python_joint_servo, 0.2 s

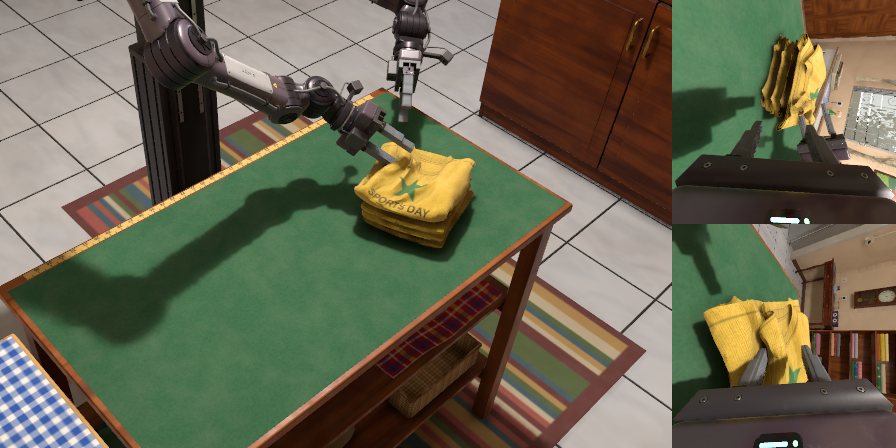R joints 54 9 -122 78 31 -44 -9, 493 116 104, 76 46 -46, 43 17 88, 49. L joints -19 11 30 89 -74 -6 -97, 397 237 103, 59 -66 -47, 31 -35 88, 61. Torso joints 884. Base. Camera 1280 -913 1121, -49 53 -69, 70 72 6
right.servo_j([0.946, 0.161, -2.135, 1.362, 0.542, -0.764, -0.151])
right.gripper.move(0.049)
left.servo_j([-0.333, 0.187, 0.523, 1.552, -1.294, -0.107, -1.698])
left.gripper.move(0.061)
torso.move(0.884)
base.move(0.000, 0.000, 0.000)

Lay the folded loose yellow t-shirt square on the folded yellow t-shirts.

right.servo_j([0.943, 0.153, -2.127, 1.342, 0.531, -0.752, -0.144])
